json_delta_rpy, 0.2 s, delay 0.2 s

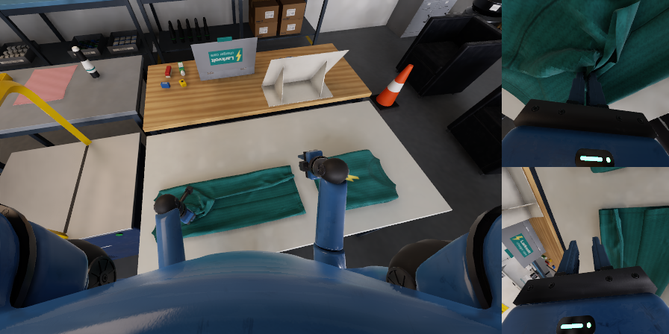R 500 -206 226, 63 13 -77, -75 -15 -64, 28. L 331 268 29, 10 -7 -99, -54 -84 0, 11. Base. Head 0 60. Camera 97 0 873, 50 0 -87, 0 -100 0

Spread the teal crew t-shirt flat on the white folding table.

{"left": {"position": {"x": -0.1, "y": 0.0, "z": 0.0}, "rotation": {"roll": 0.0, "pitch": -0.5, "yaw": 0.0}, "grip": 0.03}}
